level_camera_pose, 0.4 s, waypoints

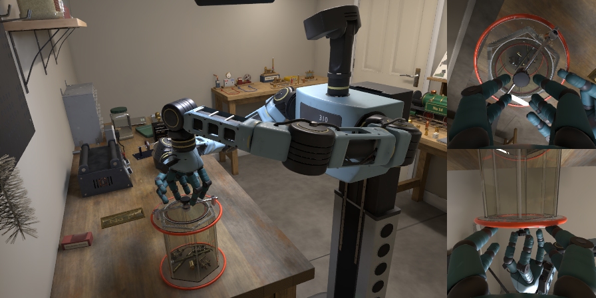R -146 437 775, 32 20 -93, 94 0 33, 74, tips 18 -45 132, 19 45 131, -19 46 131, -19 -47 131. L -115 423 727, 0 100 0, -81 0 59, 34, tips 19 25 131, 19 -25 131, -19 -24 131, -19 25 131. Base. Camera 642, -2 38 93, 100 6 0
R463609444532520407594500533074t500500500i500500500m500500500r500500500 L471606432500600500419500559034t500500500i500500500m500500500r500500500 B500500500

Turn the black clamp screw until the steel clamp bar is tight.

R463611443532521408595500533078t501497500i500502500 L466606432500600500410500457033
